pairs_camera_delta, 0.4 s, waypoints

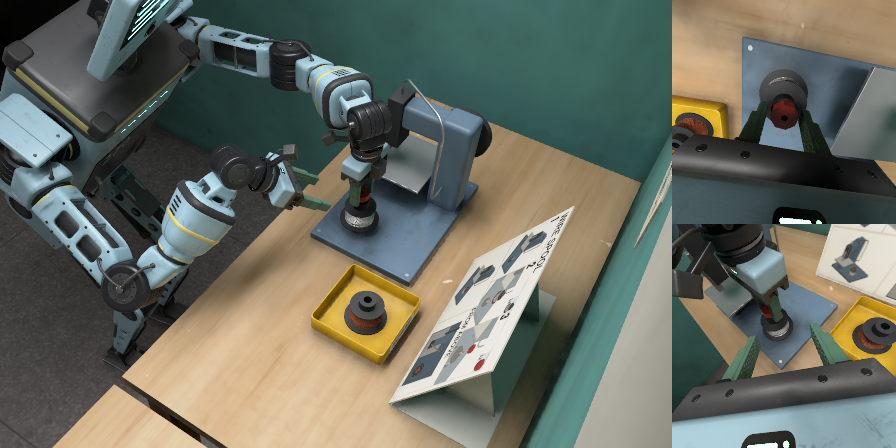R -38 -65 1387, 76 21 62, 32 70 -63, 70. L 57 -68 1482, -4 67 74, 58 -59 57, 44. Base. Camera 1164, 4 -68 -74

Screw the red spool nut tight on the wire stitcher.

R: position x=+0 y=+0 z=+0 rotation rx=-0.2 ry=+0.6 rz=+0.5 | L: position x=-1 y=+0 z=+0 rotation rx=+2.2 ry=-35.5 rz=-39.8 | base forward=-1 left=+0 turn_left=+0.0
